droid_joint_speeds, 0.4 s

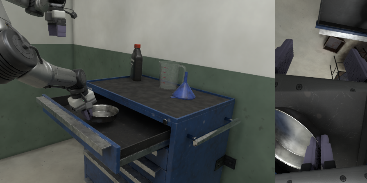R joints 1 44 -40 102 -160 60 -45, 377 -298 55, 33 0 -94, -94 1 -33, 6. L joints 74 19 -85 118 76 -97 97, 379 2 377, 0 0 -100, 0 -100 0, 94. Torso joints 609. Camera -38 -1050 402, 65 71 -27, 75 -66 6

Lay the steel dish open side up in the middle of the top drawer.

[0.28, -0.17, -0.06, -0.39, 0.13, -0.07, -0.19, 1.00, 0.00, 0.00, 0.00, 0.00, 0.00, 0.00, 0.00, 0.00, 0.000]
